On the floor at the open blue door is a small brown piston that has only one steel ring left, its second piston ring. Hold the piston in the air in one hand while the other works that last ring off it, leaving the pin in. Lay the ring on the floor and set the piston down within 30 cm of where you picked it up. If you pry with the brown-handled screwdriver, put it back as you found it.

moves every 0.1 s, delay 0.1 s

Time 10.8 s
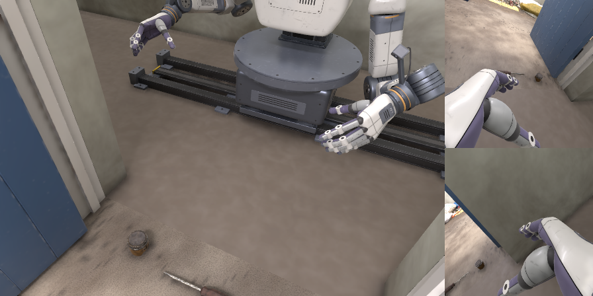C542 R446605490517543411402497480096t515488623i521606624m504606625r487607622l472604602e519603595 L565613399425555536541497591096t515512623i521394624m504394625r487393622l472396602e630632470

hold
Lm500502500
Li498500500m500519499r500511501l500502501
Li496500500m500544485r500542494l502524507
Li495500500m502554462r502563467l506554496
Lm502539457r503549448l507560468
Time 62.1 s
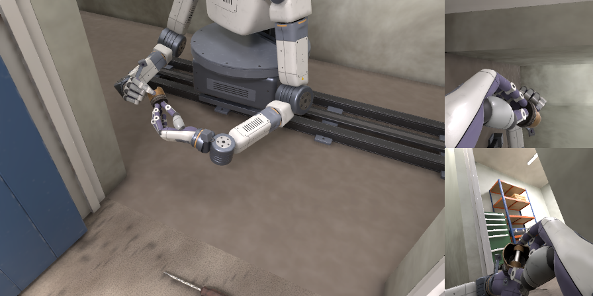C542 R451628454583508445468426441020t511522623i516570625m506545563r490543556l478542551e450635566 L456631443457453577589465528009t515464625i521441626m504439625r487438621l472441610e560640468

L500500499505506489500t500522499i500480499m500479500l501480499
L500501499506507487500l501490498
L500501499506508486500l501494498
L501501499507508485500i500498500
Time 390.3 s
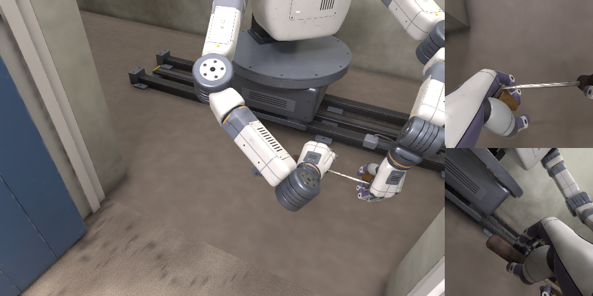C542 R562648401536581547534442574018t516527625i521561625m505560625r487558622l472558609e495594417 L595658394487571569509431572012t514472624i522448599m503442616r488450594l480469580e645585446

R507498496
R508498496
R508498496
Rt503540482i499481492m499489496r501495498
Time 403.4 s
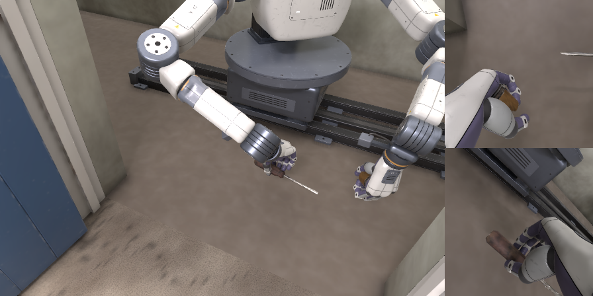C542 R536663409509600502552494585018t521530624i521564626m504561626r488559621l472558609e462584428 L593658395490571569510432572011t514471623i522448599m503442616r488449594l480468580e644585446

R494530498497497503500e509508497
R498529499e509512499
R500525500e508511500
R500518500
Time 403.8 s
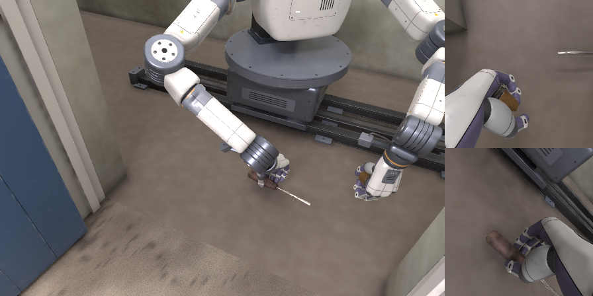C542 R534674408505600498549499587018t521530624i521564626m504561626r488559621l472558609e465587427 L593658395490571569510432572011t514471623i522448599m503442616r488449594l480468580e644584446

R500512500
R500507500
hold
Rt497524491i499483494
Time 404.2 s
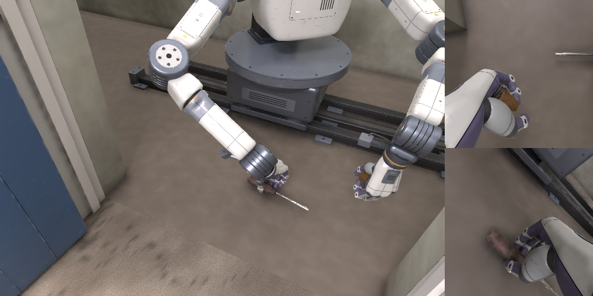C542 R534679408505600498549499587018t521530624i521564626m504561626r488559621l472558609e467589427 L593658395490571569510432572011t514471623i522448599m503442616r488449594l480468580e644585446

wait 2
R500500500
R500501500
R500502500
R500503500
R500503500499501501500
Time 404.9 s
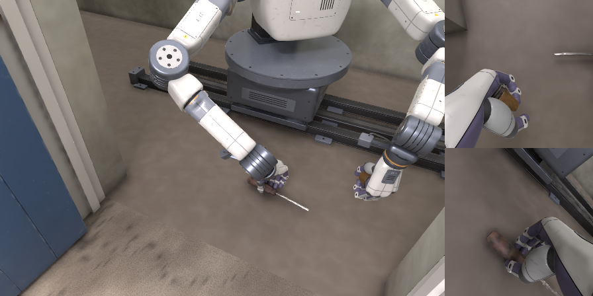C542 R534680408505600498549499587018t521530624i520564626m504561626r488559621l472558609e468590427 L593658395490571569510432572011t514471623i522448599m503442616r488449594l480468580e644585446

R500503500
R500503500
R500503500
R500503500
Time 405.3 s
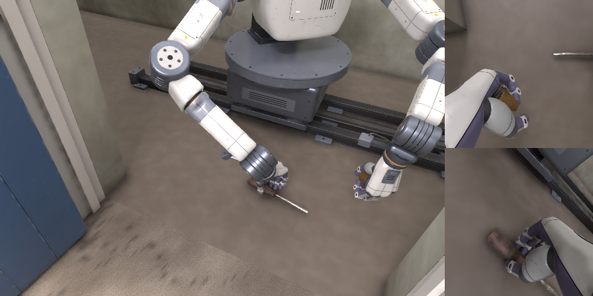C542 R534681408504600497550501587018t521530624i520564626m504561626r488559621l472558609e468590427 L593658395490571569510432572011t514471623i522448599m503442616r488449594l480468580e644585446

R500500500
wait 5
Rt498522493i500485495m500492497
Rt499510497i500493498m500496498
Rt500499500i500501500m500501500r500501500
Rt500498500i500503500m500503500r500503500l500503500
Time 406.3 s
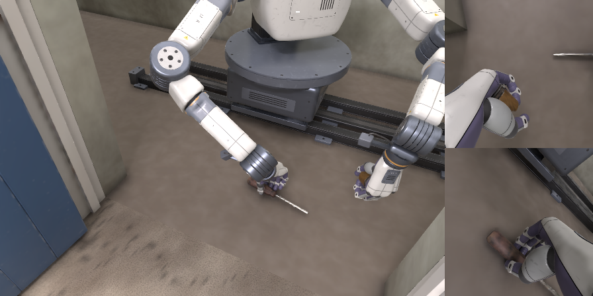C542 R534681408504600497550501587018t521529625i520564626m504561626r488559621l472558609e468590427 L593658395490571569510432572011t514471623i522448599m503442616r488449594l480468580e644585446

Rt500496500i500504500m500505500r500505500l500505500
Rt498489499i500512499m500513499r500514500l500516500 L500500500
Rt496480499i500519499m500520499r500519501l500521501
Rt495485500i500515500l500517501
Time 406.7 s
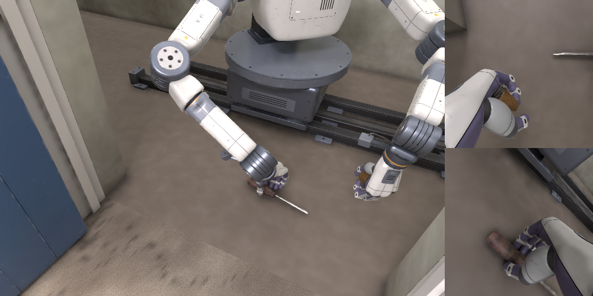C542 R534681408504600497550501587030t521524624i520570626m504568626r488565621l472565609e468590427 L593658395490571569510432572011t514471623i522448599m503442616r488449594l480468580e644585446

Rr500512500l501510499
Rl501507499
Rt499500500
hold
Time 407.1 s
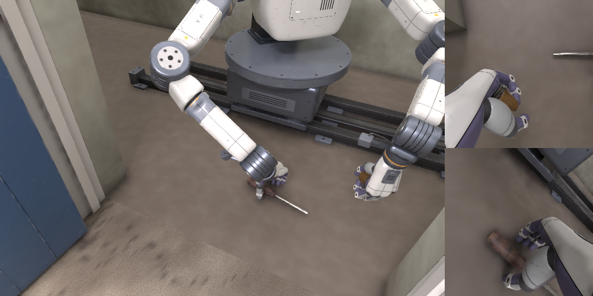C542 R534681408504600497550501587061t516509624i520585626m504584625r487584622l473584609e468591427 L593658395490571569510432572011t514471623i522448599m503442616r488449594l480468580e644585446

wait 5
R500496500
R499490500
R499480499
R500471500
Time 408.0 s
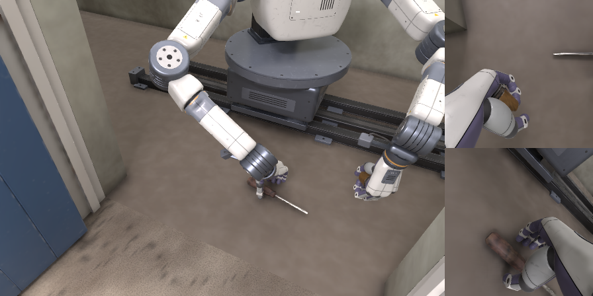C542 R534680408504600497549501587061t515509624i520585626m504584625r487585622l473587609e467590427 L593658395490571569510432572011t514471623i522448599m503442616r488449594l480468580e644585446

R501463500
R500459500
R500461500
R500468500e492484500
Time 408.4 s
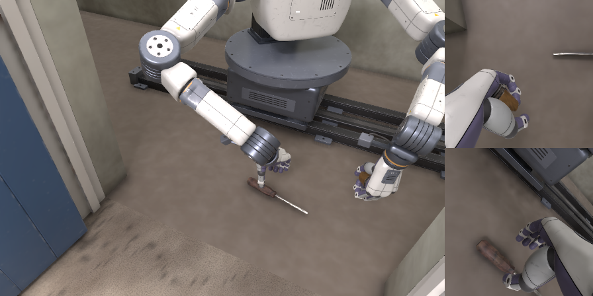C542 R534666408504600496550501587061t515509624i520585626m504585625r487585622l473587609e462584428 L593658395489571569510432572011t514471623i522448599m503442616r488449594l480468580e644585446

R500479500
hold
hold
hold
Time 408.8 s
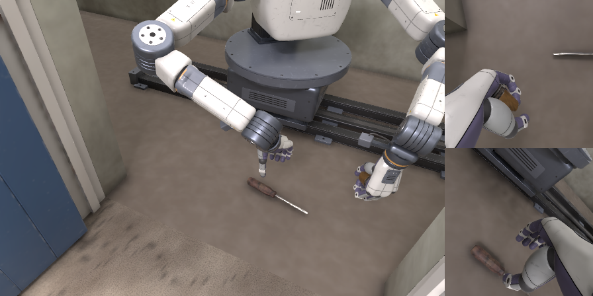C542 R534656408504600497550501587061t515509624i520585626m504585625r487585622l473587609e460579428 L593658395489571569510432572011t514471623i522448599m503442616r488449594l480468580e644585446

hold
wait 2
Rt508504501i501505499m500502501
Rt534522498i502519497m500514502r500507500l499502500
Rt552546484i504541486m500536498r498522498l497507498
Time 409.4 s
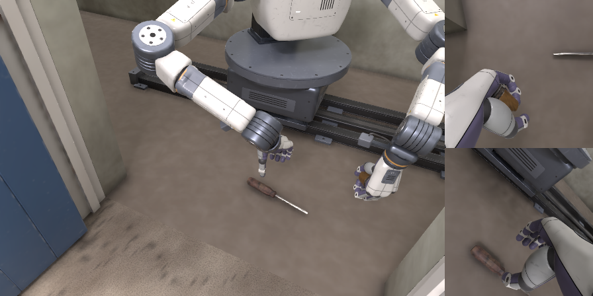C542 R534656408504600497550501587061t521511625i521588625m504586626r487585622l473587609e460579428 L593658395490571569510432572011t514471623i522448599m503442616r488449594l480468580e644585446

Rt544565466i505544479m501553485r497542489l492521489
Rt510570455i504535477m501545481r496544482l490528482
Rt488551464i502517486m501526484r497534480l491526480
Rt489524481i501508492m500510492r498515489
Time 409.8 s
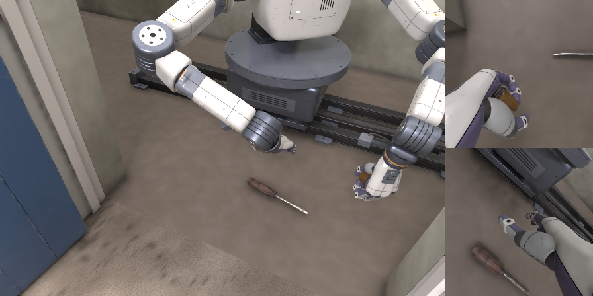C542 R534657408504600497550501587039t571587586i526639602m504643611r484633609l463612596e460579428 L593658395490571569510432572011t514471623i522448599m503442616r488449594l480468580e644585446

Rt493506496i498497503m500500499r499506494
Rt497491507i492472521m499475514r500489508l500498502
Rt490477513i490440529m499423511r503441519l503475515
Rt480464511i494419519m501407478r506406492l512434510
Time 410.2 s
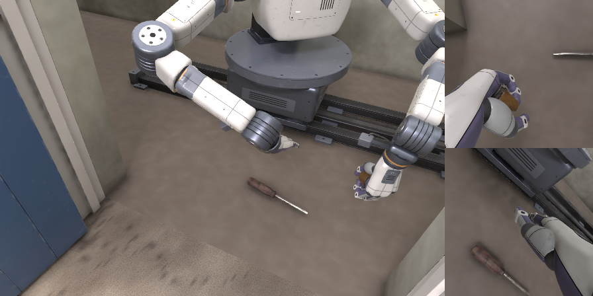C542 R534657408504600497550501587016t558596581i521625614m504630618r483634607l460619589e460579428 L593658395490571569510432572011t514471623i522448599m503442616r488449594l480468580e644585446

Rt469457499i499436504m503432453r507419459l516424476
Rt474468493i501466497m502473458r501461453l511449459
Rt484480495r501492472l507486468
Rt492494496i500498499r501499490l503499490
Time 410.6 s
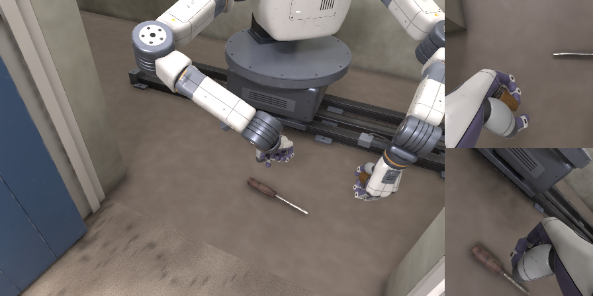C542 R534657408504600497550501587000t529549585i517550625m506544577r489540574l476539568e460579428 L593658395490571569510432572011t514471623i522448599m503442616r488449594l480468580e644585446

Rt496498497i500498499r501500495l501500495
R502499499498498499500t498498498
R506498498496496498500i500498500
R509496497493493497500t499499499i500497499
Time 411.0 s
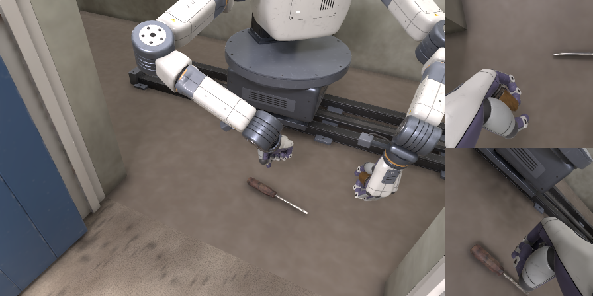C542 R534656408505600495548502588000t522545581i517549624m506543574r490540567l478539560e460579428 L593658395490571569510432572011t514471623i522448599m503442616r488449594l480468580e644585446

R512495497490491495500i500498500
R513495496488489495500i500501500
R514495496487488495500
R515495496487488495500
